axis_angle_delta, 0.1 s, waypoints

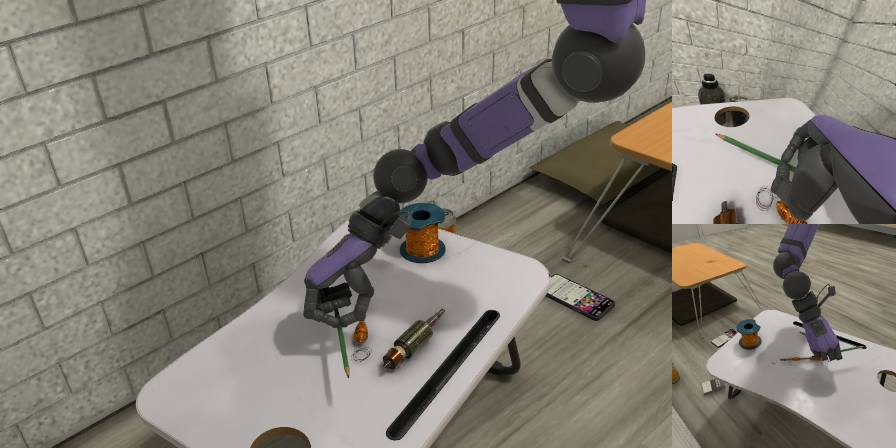R 160 251 318, -34 21 -92, 54 84 0, 0, tips 18 38 104, 20 53 103, 7 33 79, -8 30 71, -17 31 64. Base. Camera -483 680 997, 69 -48 -54, -62 -78 -10

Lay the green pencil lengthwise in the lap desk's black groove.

position: -1.3 -2.1 0.4; rotation: 0.05 -0.04 -1.00 7.7; thumb: 0.0 0.2 -0.2; index: 0.0 -0.2 -0.1; middle: 0.0 0.0 0.0; ring: 0.0 0.0 -0.1; little: 0.1 0.0 0.0
